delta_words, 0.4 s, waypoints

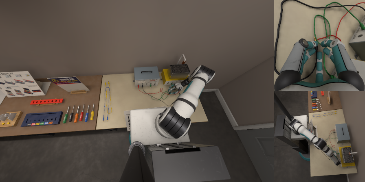R 396 965 481, -65 73 -20, -6 21 97, 25, tips 0 -20 147, 20 -6 146, 12 16 147, -12 17 147, -20 -6 146. Base. Camera 1792, 0 89 45, 100 0 0

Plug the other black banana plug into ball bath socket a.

R left 3 down 5 tipaway 0 open 1t500500500i499500500m500500500r499500500l500500500 B500500500
